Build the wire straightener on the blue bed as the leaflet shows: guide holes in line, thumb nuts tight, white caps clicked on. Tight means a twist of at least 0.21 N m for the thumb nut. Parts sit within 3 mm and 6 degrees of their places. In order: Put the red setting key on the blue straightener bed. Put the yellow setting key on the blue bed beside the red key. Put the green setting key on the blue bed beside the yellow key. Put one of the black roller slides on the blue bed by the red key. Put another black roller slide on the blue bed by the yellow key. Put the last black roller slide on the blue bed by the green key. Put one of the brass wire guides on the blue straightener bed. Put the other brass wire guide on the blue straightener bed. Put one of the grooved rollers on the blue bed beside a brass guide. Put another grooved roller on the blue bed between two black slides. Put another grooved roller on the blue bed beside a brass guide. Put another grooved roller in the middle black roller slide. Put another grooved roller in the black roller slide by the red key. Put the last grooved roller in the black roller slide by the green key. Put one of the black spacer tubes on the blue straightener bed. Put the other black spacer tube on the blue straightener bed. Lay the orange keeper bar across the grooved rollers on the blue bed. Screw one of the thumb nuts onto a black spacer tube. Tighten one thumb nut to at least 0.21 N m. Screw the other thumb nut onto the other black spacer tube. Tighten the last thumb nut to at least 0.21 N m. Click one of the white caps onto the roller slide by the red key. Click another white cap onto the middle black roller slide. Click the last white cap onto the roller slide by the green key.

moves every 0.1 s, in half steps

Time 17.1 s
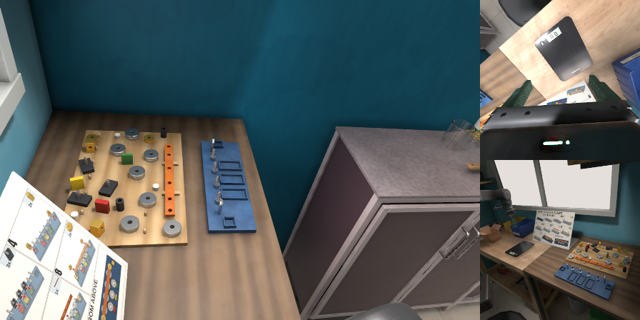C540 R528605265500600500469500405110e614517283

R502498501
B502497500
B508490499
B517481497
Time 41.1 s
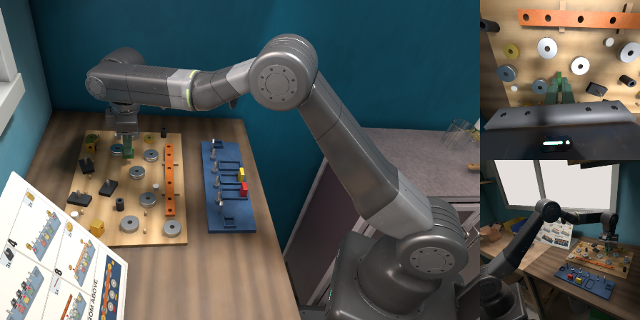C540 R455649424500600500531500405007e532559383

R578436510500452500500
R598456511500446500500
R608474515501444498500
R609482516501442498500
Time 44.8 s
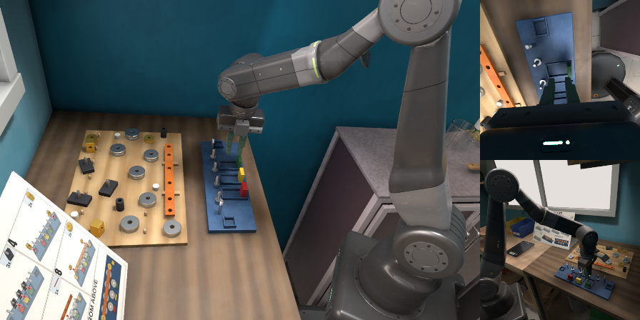C540 R519645430500600500600500509019e571526382

R410480458500518500500
R405488454500520500500
R405492454500520500500
R405496454499520502500
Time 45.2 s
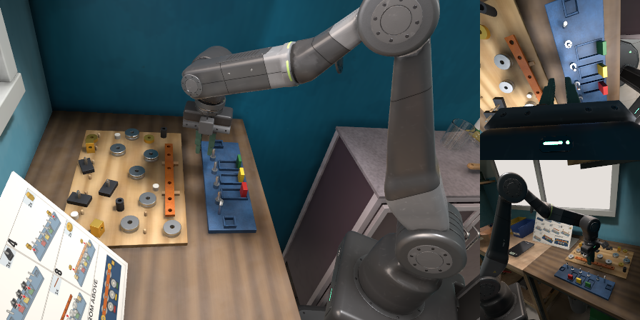C540 R499642421501600500600499494019e562530378

R405498457499520502500
R405500457500520500500
R407504456500520500500
R407506456500518503500
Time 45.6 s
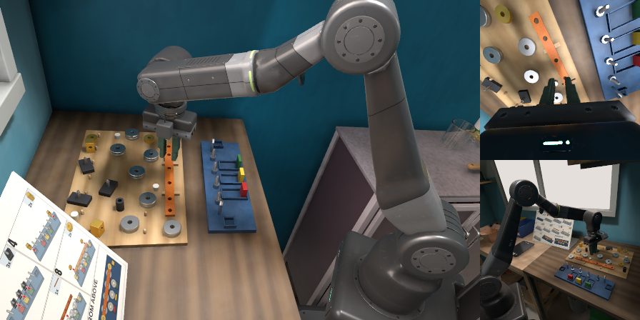C540 R479642412501600500598499480019e550538375

R407510456500518503500
R407512456499520502500
R410518458500520500500
R417522462500518500500
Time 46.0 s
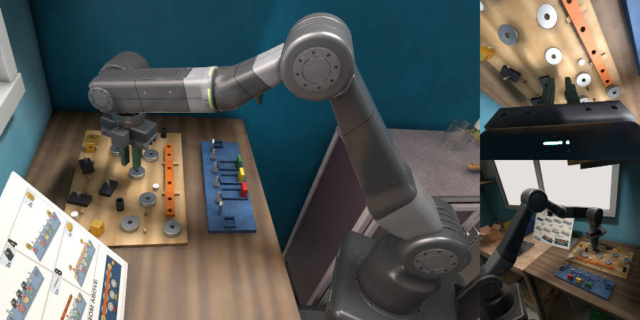C540 R458645403501600500594499466019e537549372

R434524470499514502500
R459524481500508503500
R482518490500504503500
hold
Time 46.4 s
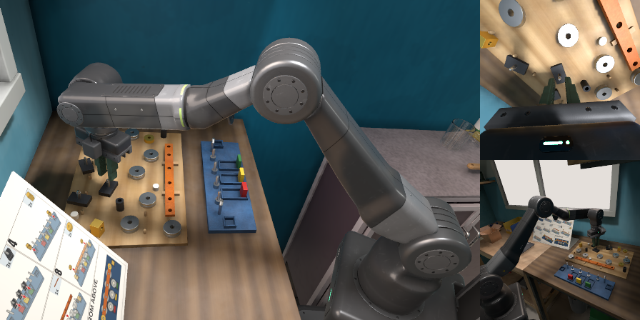C540 R448650399500600500591500459019e530558370

hold
R502498501
hold
R502504501
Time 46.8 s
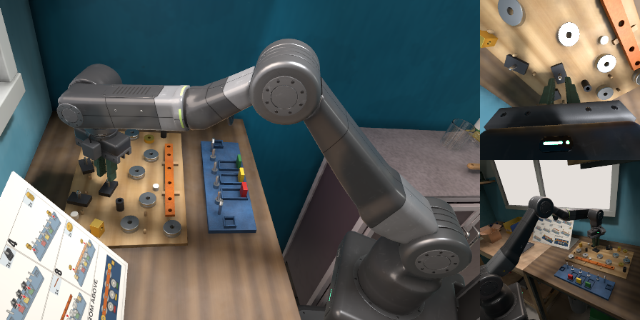C540 R448650399500600500591500459019e530558370

R502512501
R502520501
R502526501
R502526501
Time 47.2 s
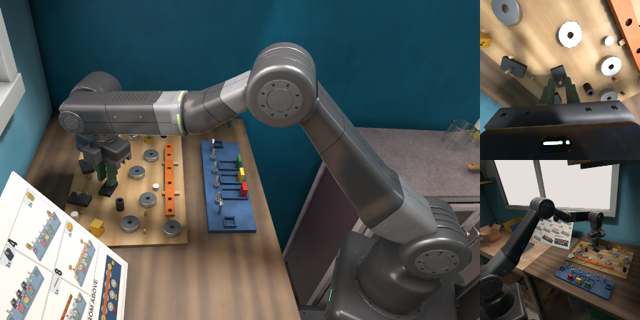C540 R448655399500600500591500459019e529560370

R503522500
R503512500
R503504500
hold
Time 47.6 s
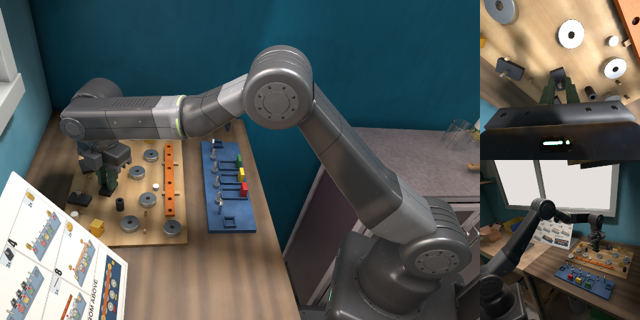C540 R448658399500600500591500459019e528561370

R503498500500500500481
hold
hold
hold
hold
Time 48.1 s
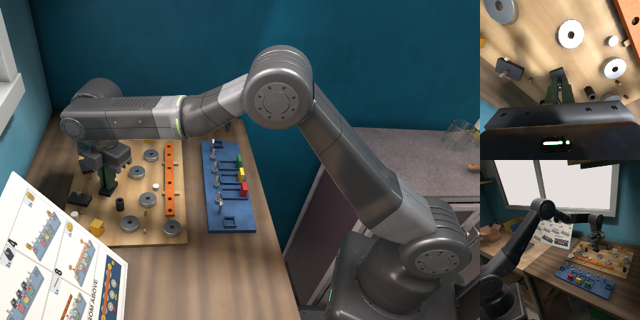C540 R448658399500600500591500459007e528561370

hold
R502488501
R502468501
R513448500500508500500
R531438503500522500500
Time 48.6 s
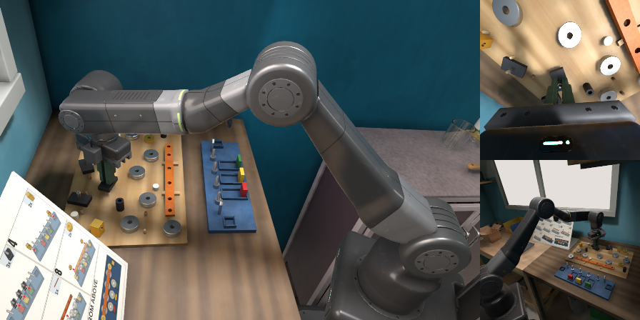C540 R448652399500600500590500457007e530558370

R550440506500532500500
R564452507500536500500
R574464508500536500500
R579474509498536499500
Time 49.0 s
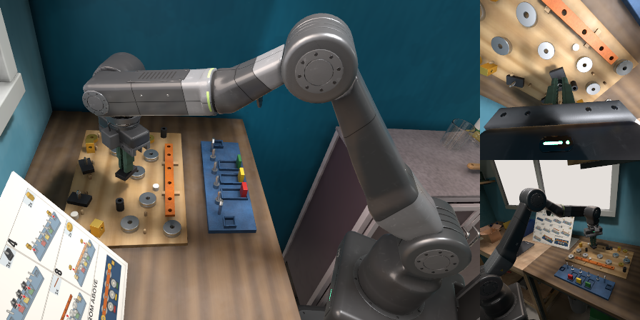C540 R461642400499600500577501436007e541545370

R582480509498538499500
R583484507500538500500
R583486507501538498500
R584490508501536498500
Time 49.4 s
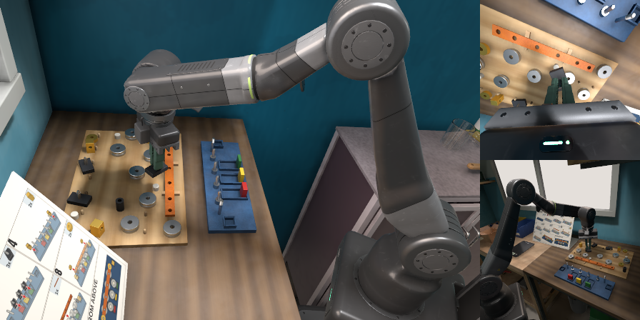C540 R476639401499600500559500419007e553535370

R583496510500536500500
R583498507500538500500
R583498507498538499500
R583500507498538499500
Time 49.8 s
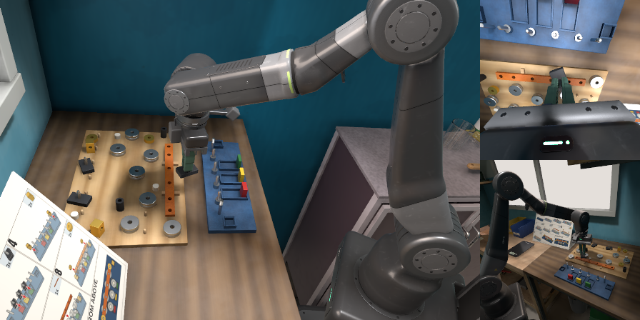C540 R496639403500600500531500405007e564527370

R584504508500538500500
R583508507500536500500
R579512509500536500500
R573516506501534498500
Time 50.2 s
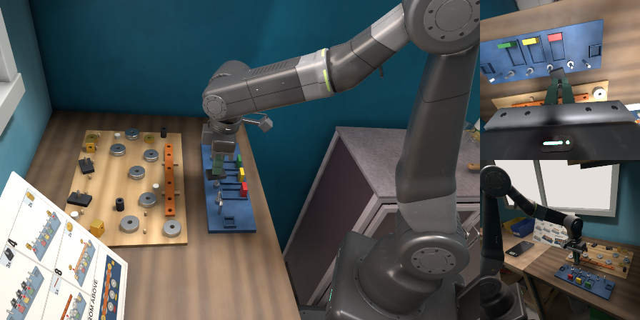C540 R513641405499600500504500400007e574522369

R561518505501528498500
R543520502500518500500
R524516502500508500500
hold
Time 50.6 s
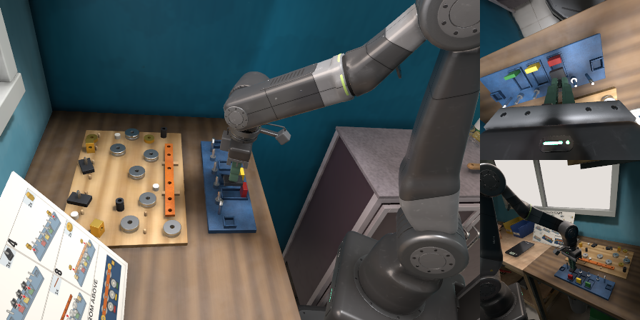C540 R522645406500600500490500401007e578521370

R503500500
hold
hold
R501510498500502500500
R503522500
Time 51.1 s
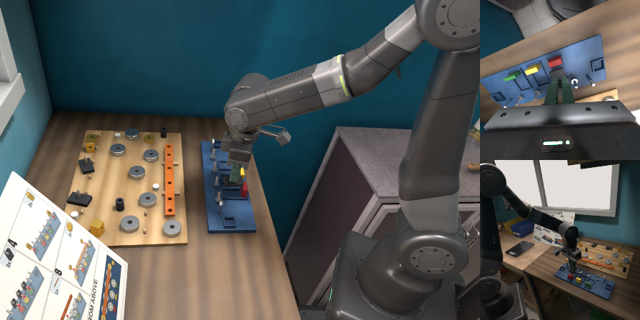C540 R522646406500600500489500401007e577521370

R503532500
R504532501
R503528500
R503522500
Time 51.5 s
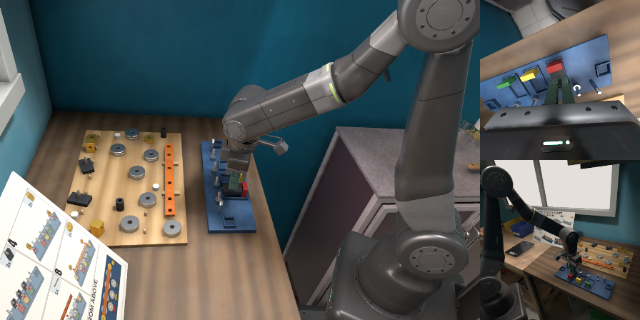C540 R523653406500600500489500401007e572524372

R503518500
R503514500
R501508498
hold
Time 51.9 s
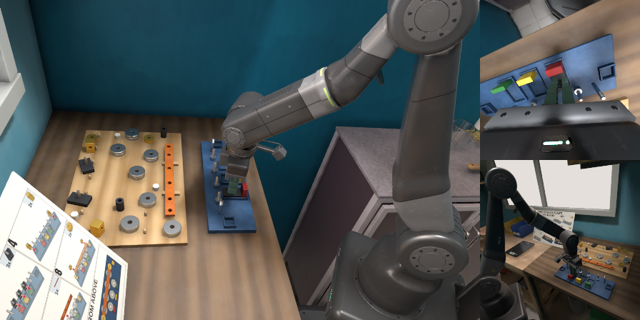C540 R523656406500600500489500401007e570525373

hold
R503500500498500499510
R503500500498500499509
hold
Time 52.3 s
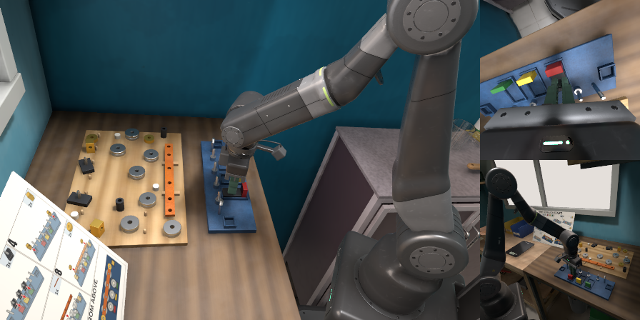C540 R523656406500600500489500401007e570525373

hold
R501496498
R501482498
R500464500
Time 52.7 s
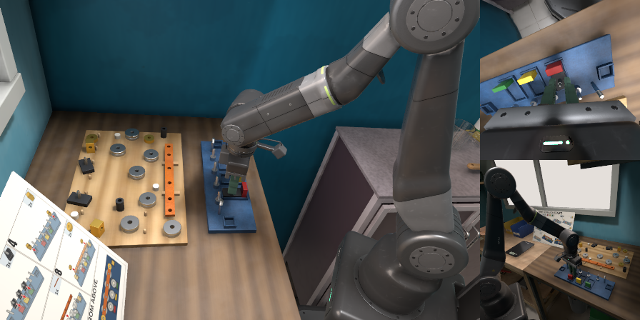C540 R523655406501600500489500401016e571525372

R497446500502502501500
R487438500500504503503
R453448503500512503500
R417464506500520506500
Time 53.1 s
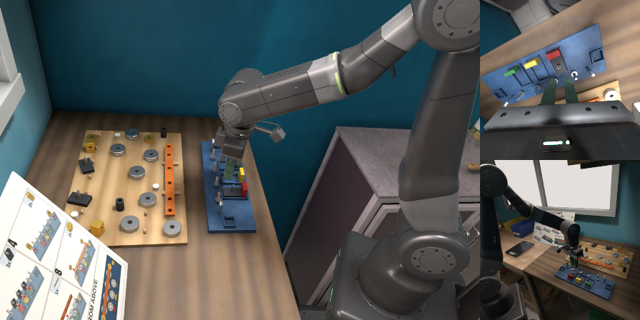C540 R516643407498600500482500402016e576522370

R395482506500524506500
R393488506502526507500
R391494508502528507500
R393496509502528507500
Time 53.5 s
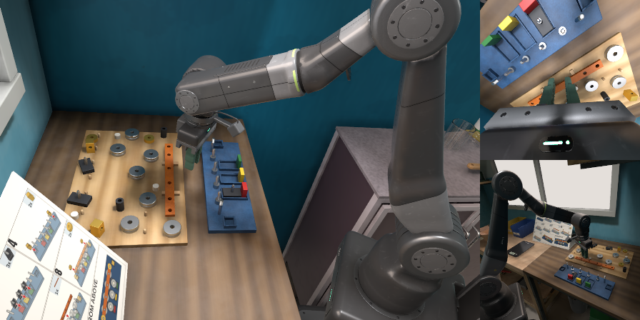C540 R493641408495600502463500407019e564527371

R393498509504526508500
R394500508504526508500
R394502508504528508500
R393504509504528508500
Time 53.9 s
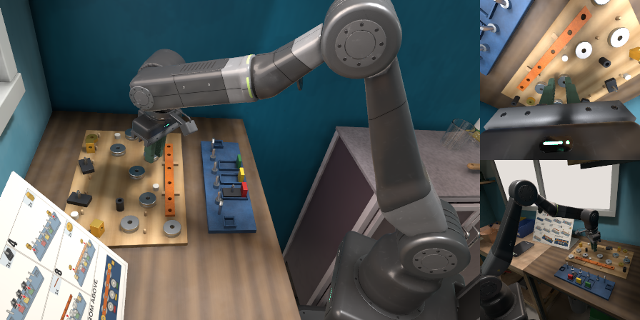C540 R472641410491599505448500415019e551537373

R393506509505526507500
R394508511505526507500
R394512511505526507500
R396514512505526507500
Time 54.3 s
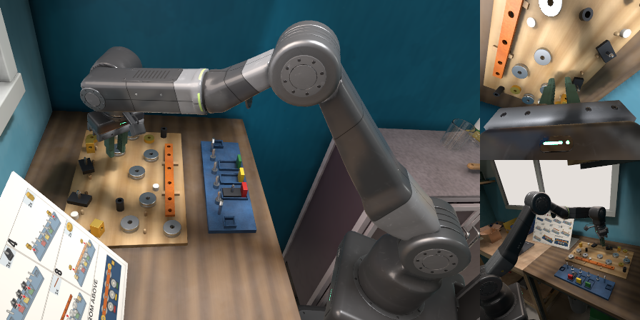C540 R446643413489599512430500428019e536551373

R403520513505526507500
R414522512505522507500
R440524509505516504500
R465522504503508503500
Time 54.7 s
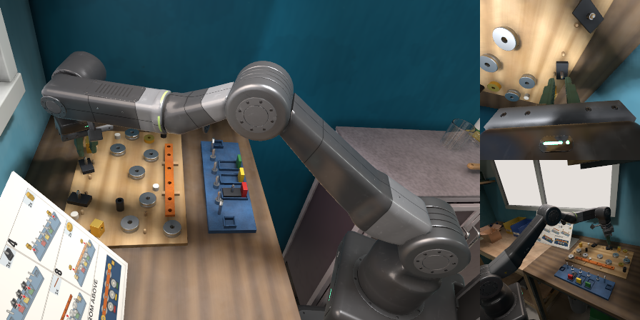C540 R430649415488598516420501440019e523570374

R486512504
hold
hold
hold
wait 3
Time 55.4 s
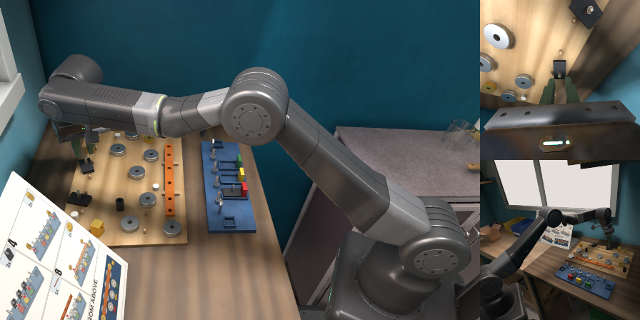C540 R429650416488598517420500440019e521573374

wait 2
R503506500
R504516501
R504526501
R503528500
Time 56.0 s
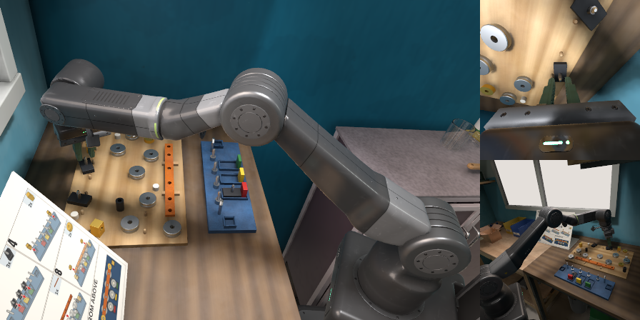C540 R429652416488598517420500440019e521574374

R501524498
R501516498
R503508500
hold
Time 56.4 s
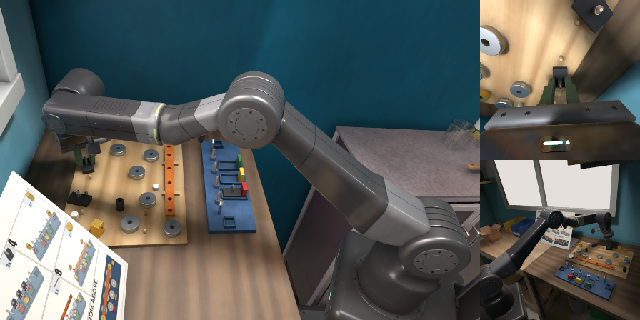C540 R429657416488598517420500440019e520575374

hold
R503498500500500500481
hold
hold
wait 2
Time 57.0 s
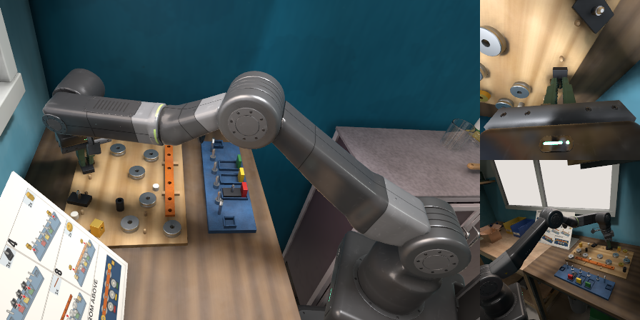C540 R429657416488598517420500440007e520575374

hold
R502494501
R502480501
R503460500
